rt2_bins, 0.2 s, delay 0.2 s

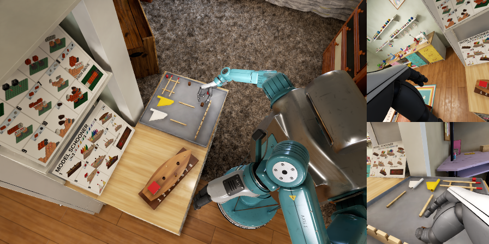R 193 -569 52, 45 59 -67, 79 -61 0, 15, tips 15 25 124, 15 68 125, 6 43 74. L 448 71 670, 0 0 -100, -100 0 0, 96, tips 15 12 123, 21 -106 124, 4 -106 125. Base. Camera 568 146 1273, -15 -44 -88, -95 33 0

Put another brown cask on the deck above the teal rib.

0 126 127 121 128 128 130 231 129 133 127 129 124 127 128 128 127 128 128 128 128 128 128 0 128 128 128 128 128 128 128 128 128 128 128 128
